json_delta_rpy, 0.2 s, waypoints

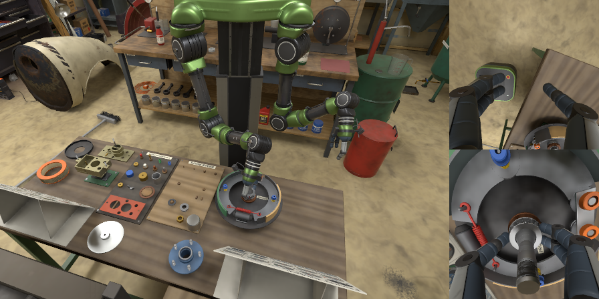R 497 52 91, -1 -1 -100, -91 41 1, 45, tips 0 -30 145, 12 32 147, -12 32 147. L 306 454 168, 1 -1 -100, 100 0 1, 61, tips 0 40 145, 12 -39 147, -12 -39 147. Base. Camera 1207 -6 998, -73 -5 -68, -5 100 -1

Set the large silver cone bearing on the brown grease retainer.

{"right": {"position": {"x": 0.1, "y": 0.4, "z": -11.7}, "rotation": {"roll": 0.1, "pitch": -0.1, "yaw": 0.0}, "grip": 0.24, "thumb": {"thumb_x": 0.0, "thumb_y": 26.1, "thumb_z": -9.0}, "index": {"index_x": 0.0, "index_y": -23.9, "index_z": -6.9}, "middle": {"middle_x": 0.0, "middle_y": -23.7, "middle_z": -6.9}}, "left": {"position": {"x": 0.1, "y": 0.2, "z": -0.1}, "thumb": {"thumb_x": 0.0, "thumb_y": -0.1, "thumb_z": 0.0}, "index": {"index_x": 0.0, "index_y": -0.2, "index_z": 0.0}, "middle": {"middle_x": 0.0, "middle_y": -0.8, "middle_z": 0.0}}, "base": {"forward": 0.0, "left": 0.2, "turn_left": 0.0}}
